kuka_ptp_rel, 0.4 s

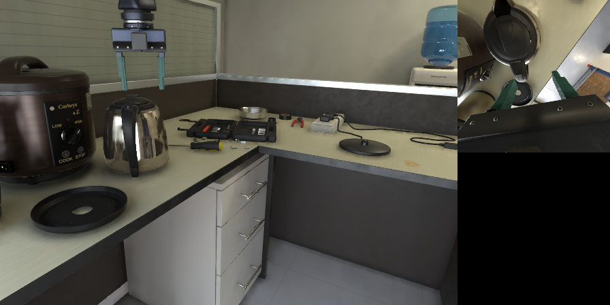R joints -6 60 -9 44 5 75 46, 1129 -46 232, 2 -5 -100, -72 -69 2, 72. Camera 603 490 310, 46 -83 -31, -87 -49 2

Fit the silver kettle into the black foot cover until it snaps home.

PTP_REL {A1 0.45, A2 5.01, A3 -0.23, A4 -10.19, A5 0.19, A6 5.08, A7 2.23}
